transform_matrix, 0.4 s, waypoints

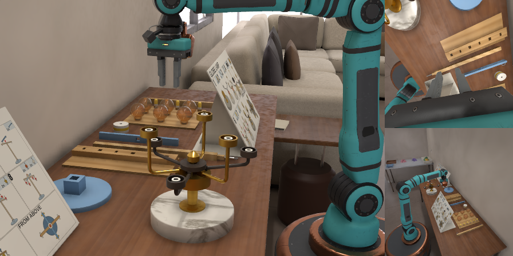R 553 368 252, -1 1 -100, 100 9 -1, 31. Base. Camera -48 1437 537, 42 -85 -32, -89 -45 2
matrix: -0.089 0.996 -0.010 0.553 0.996 0.089 0.005 0.368 0.006 -0.010 -1.000 0.252; gripper: 0.031
base: 0.000 0.000 0.000

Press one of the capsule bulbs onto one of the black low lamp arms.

matrix: -0.080 0.997 -0.002 0.654 0.997 0.080 -0.004 0.244 -0.004 -0.003 -1.000 0.219
